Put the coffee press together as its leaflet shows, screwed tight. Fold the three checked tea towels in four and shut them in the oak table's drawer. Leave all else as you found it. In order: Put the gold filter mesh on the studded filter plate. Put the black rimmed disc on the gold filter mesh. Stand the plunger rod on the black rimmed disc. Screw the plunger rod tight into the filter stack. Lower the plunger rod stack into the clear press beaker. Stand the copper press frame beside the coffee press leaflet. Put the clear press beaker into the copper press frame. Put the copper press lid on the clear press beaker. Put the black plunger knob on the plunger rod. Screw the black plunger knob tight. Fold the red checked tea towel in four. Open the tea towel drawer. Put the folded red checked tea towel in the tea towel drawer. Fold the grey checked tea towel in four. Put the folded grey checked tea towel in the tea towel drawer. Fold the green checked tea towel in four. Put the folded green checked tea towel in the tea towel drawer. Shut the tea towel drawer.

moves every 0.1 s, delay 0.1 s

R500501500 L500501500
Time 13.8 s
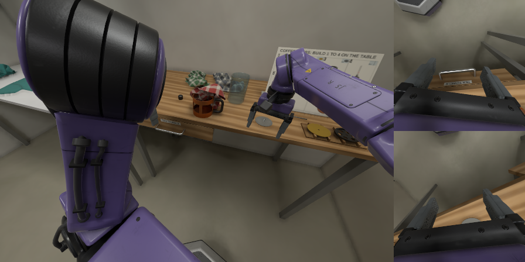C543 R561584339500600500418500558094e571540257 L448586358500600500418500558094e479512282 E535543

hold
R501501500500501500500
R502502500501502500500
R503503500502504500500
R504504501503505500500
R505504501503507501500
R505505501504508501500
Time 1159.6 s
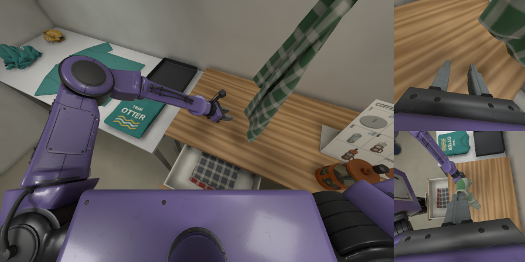C562 R570520326446582520535500593002e621538263 L541640345575562522527500404037e437555309 E500562

hold
hold
hold
hold
hold
hold
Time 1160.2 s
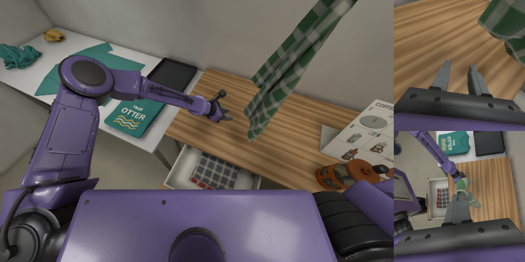C562 R570520326446582520535500593002e621538263 L541640345575562522527500404037e437555309 E500562

hold
hold
hold
hold
hold
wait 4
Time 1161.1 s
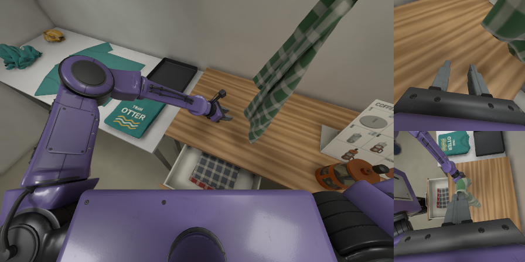C562 R570520326446582520535500593002e621538263 L541640345575562522528500404037e437555309 E500562

hold
hold
hold
hold
hold
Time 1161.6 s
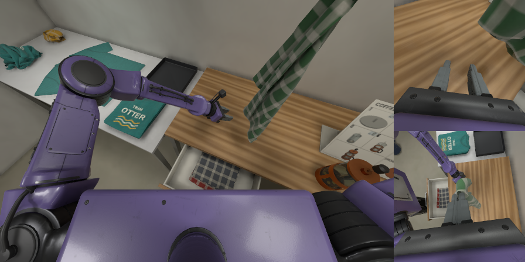C562 R570520326446582520535500593002e621538263 L541640345575562522528500404037e437555309 E500562

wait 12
L498499500500500499514
R499501499500499500500 L496498500501501498500
R499502499500497500500 L492494500501502497500
R498502498500495500500 L488491500501504496500
R498503498500493500500 L483487500500506494500
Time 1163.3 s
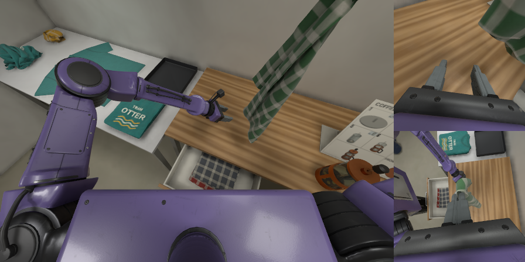C562 R569520325446582519534500594002e621538263 L540638345577560521526500404051e435556309 E500562

R498503497500492500500 L480484499501507493500
R498504497500490500500 L477481499501508491500
R498504496500489500500 L476477498502509490500
R499504496500487500500 L476475496501511489500
R499505495500487500500 L478472494502511489500
